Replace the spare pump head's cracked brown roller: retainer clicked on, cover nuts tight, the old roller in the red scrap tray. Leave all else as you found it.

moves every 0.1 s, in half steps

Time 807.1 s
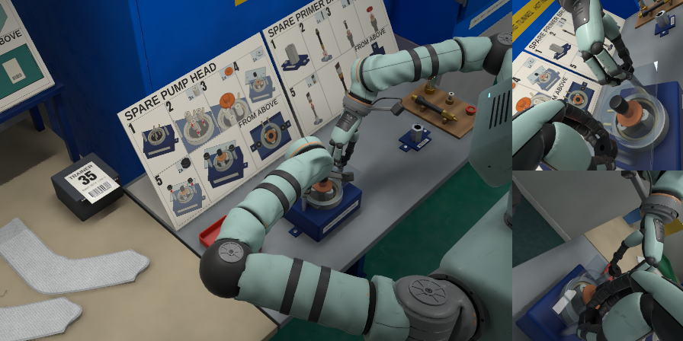C546 R541760509501600500422501438018t515525604i520554605m505555604e627714540 L519760488500600499499499400019t511475604i520444606m505444605e484712400

R502496499500606500500t499526488i498488496m500488495 L502498499500608500500t505485496i498511497
R502496499500604500500t499525489m500489495 L504498499500604500500t504484495i498512496m500508497
R503496501500602500500m500488495 L504498499500602500500t504479492i498515495m500509496
R503496501500604500500t501529487i498486495m499486494 L503498497498604501500t505476491i498516495m500510496
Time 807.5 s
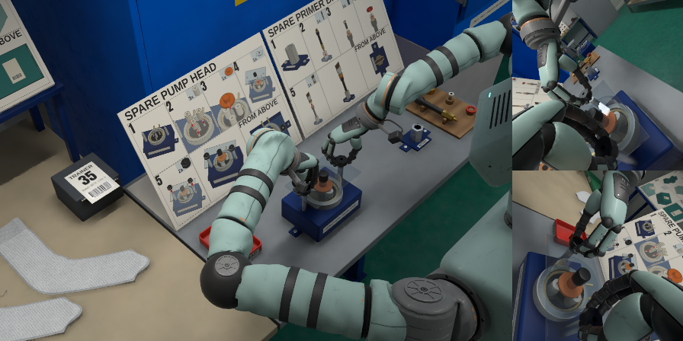C546 R541760508501600500400501502018t513525604i520554605m505557604e630700537 L519760488500600500435500424019t512476604i520444606m504445605e483721402

R503496501501608502500t501520492i498490497m499490496 L505498496498608501500t503483495i499511497m500507498
R503496501501608502500t500505499i499498500m500497500 L505496496498608501500t501496499i499502499m500502499
R503496501502594499500t500499500i500501500m500501500 L505496496500594500500t501501500i500499500m500499500
R504496500502552499500t500499500i500501500m500502500 L506498498501552502500t501501500i500498500m500498500
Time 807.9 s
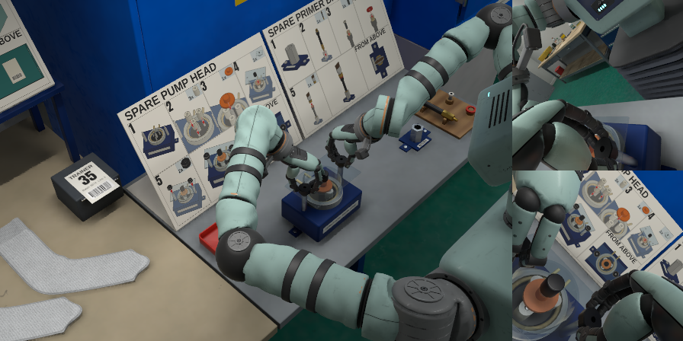C546 R540760509500600500434500575022t514522604i521555605m505557605e617690530 L519760488502600501400502497022t512478605i520443606m504444605e489725417

R504496499500500500500t499499500i500502500m500502500 L504498499500500504500t501501500i500498500m500498500
R504496499500444500500t500499500i500502500m500503500 L503498497497446503500t500502500i500497500m500497500
R504498499500406500500t499494500i499506500m500505500 L503498497498408501500t501506500i500495500m501494500
R504498499500394500500i499506500 L502498499501392502500m501496501
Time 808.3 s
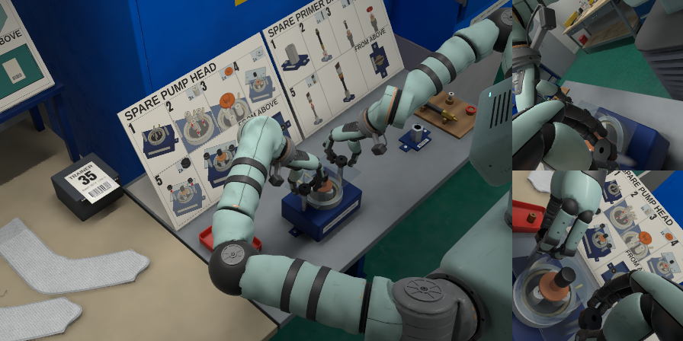C546 R541760509501600500411501546027t513520604i521559605m505561605e624695534 L519760488500600500408500461028t512481605i520440606m504441605e486725410

R502498499500392500500i499505500m500502500 L499496498501392502500e480466431
R500496500499394503500t500499500i500501500 L501496497502394499500t500501500m501499500
R500496500497396503500 L501496497502396499500
R501498502497394503500 L501496497502396499500t500499500i500501500
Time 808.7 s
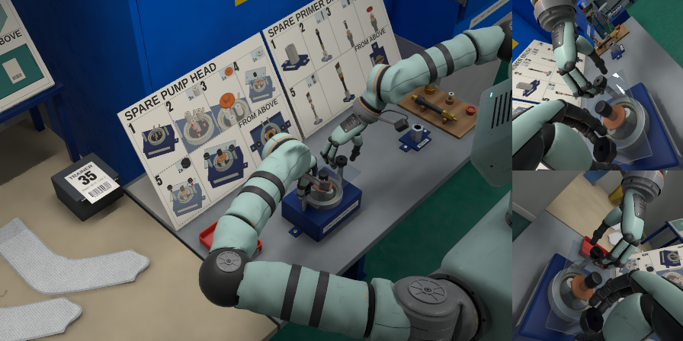C546 R541760509501600501409502458034t513516604i520563605m505563605e631705539 L519760487500600499475499403034t512484605i520437606m505438605e483715399

R499496503497392503500 L502498499502394499500
R499496498498392501500 L502496499503392501500
R499496496498394501500t500503500i500497500m500498500 L502494499503394501500t500496500i500504500m500503500
R499496496498402501500t500505500i500492500m500492500 L502494499503402501500t500494500i500506500m500505500
